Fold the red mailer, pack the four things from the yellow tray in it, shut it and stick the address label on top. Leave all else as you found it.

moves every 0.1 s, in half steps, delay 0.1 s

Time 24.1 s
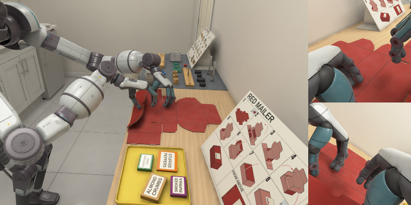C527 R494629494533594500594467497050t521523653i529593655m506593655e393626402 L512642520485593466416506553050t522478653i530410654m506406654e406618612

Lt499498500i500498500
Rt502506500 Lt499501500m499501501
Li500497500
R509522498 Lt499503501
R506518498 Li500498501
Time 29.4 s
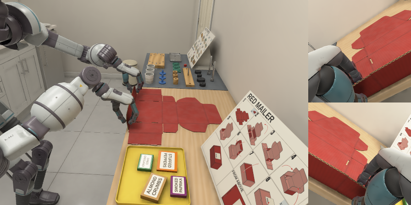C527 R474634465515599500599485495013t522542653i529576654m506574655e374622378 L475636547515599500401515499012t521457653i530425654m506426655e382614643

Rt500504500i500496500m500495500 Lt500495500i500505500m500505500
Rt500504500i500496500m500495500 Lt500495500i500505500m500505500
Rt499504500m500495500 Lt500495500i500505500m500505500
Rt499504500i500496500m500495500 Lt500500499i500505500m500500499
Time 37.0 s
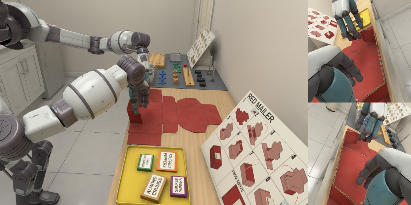C527 R487621473503600501536498593050t521523653i530593655m506593655e396600382 L487623539502600500467501594050t521477653i530407655m506407654e402595637

R478492474516556501500 L478492527486442501500
R471500475520556500500 L472498526478444501500
R465506477523556500500 L467504526476444501500e429508555
R464506480524556502500 L465508524476444501500e429506549
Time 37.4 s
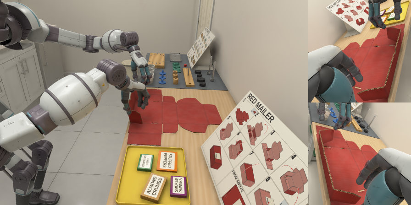C527 R482619467504599511572489568050t521523653i530593655m506593655e383602371 L482621544503599489430510571050t521477653i530407655m506407654e390595649

R465508481524556502500 L467508520474446502500
R468508482526554501500 L469508519474446502500
R469510483526554501500 L472510519475444504500
R473510485523552500500 L473510518477446503500
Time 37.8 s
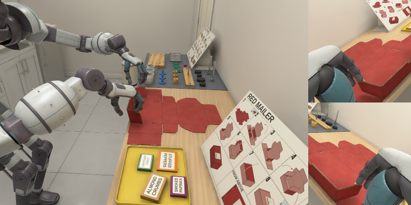C527 R475620464512596527593480530050t521523653i530593655m506593655e368607363 L476622548510596473408519533050t521477653i530407655m506407654e375598658

R481526489517542502500 L481526512483458501500
R491544494511530501500 L492544509488470501500
R503562500506516501500 L503564500494484502500
R512568509 L514568492498494501500
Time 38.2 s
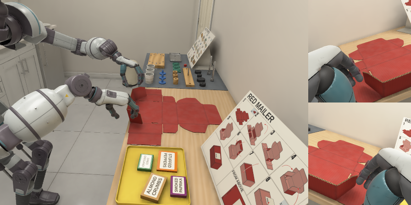C527 R472626462520592535598479500050t521523653i530593655m506593655e358614363 L472628550518592465402521503050t521477653i530407655m506407654e366604659

R522548519 L523548480e513528477
R528520526 L528518471
R528504534 L527504467
R525502539 L522500463
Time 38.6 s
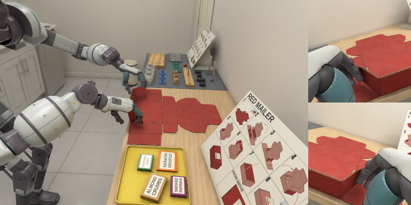C527 R477634466520592535598479499050t521523653i530593655m506593655e359621368 L478636545518592465402520502050t521477653i530407655m506407654e368611654

R517498542 L514500459
R510498543i500501500e529514531 L509498456
R500502546e523514527 L499500456
R494500542i501501500 L493500458
